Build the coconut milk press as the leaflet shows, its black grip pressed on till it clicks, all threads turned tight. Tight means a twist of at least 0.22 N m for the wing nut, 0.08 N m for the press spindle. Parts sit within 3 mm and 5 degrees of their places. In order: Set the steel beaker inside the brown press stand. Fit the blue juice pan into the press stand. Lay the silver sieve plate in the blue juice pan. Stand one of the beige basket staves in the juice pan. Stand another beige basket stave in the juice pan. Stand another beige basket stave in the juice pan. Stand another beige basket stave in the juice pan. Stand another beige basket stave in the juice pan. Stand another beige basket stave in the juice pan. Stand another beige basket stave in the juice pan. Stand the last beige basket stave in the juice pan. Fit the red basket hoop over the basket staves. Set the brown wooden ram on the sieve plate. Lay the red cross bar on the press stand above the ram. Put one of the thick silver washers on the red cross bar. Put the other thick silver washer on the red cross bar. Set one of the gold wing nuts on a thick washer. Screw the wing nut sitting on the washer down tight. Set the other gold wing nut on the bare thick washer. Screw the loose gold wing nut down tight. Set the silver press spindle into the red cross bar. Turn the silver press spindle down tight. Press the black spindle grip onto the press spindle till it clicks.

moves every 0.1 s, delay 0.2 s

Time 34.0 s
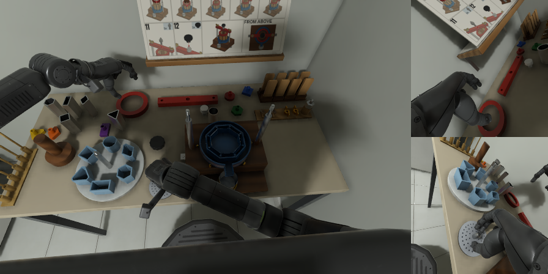C558 R464660300500600500424500565028t515525624i524568626m507568625r490540566l479539560e556630260 L433620373513597522450526417070t515496624i523411625m506411625r490459565l478461559e380574273 E496557

Rt500505500i500494500m500495500
Ri500494500m500495500
Rt500504500i500493500m500495500
Rt500503500i500494500m500495500
Rt500503501i500493500m500495500
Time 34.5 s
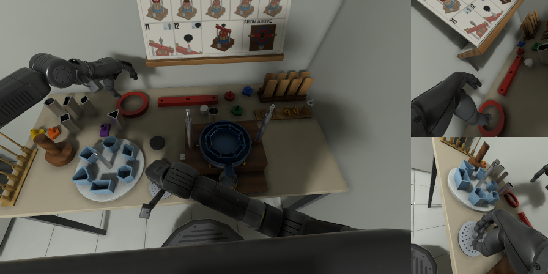C558 R464660300500600500424500565018t515530624i524563626m507563625r490540566l479539560e556630260 L433620373513597522450526417070t515496624i523411625m506411625r490459565l478461559e380574273 E496557

Rt500504501i500493500m500495500
Rt500504500i499493499m500495500
Rt500501499i499498499m500495500
Rm500494500
